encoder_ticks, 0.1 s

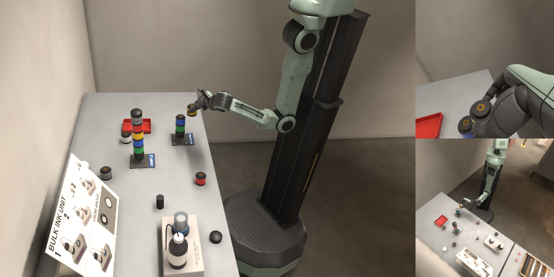R joints 15 -8 127 -57 -101 120, 379 -290 225, 44 -55 -71, -78 -63 1, 27, tips 19 23 149, 20 85 150, 8 54 75, -13 51 67. Torso joints 714. Base. Camera 1097 879 1106, -45 -65 -61, -85 52 8
2217,1955,3498,1403,896,3418,27,19,23,149,20,85,150,8,54,75,-13,51,67,714,0,0,2048

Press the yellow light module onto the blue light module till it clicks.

2245,1980,3465,1419,922,3415,12,21,49,143,24,59,143,8,53,76,-13,51,68,714,0,0,2048
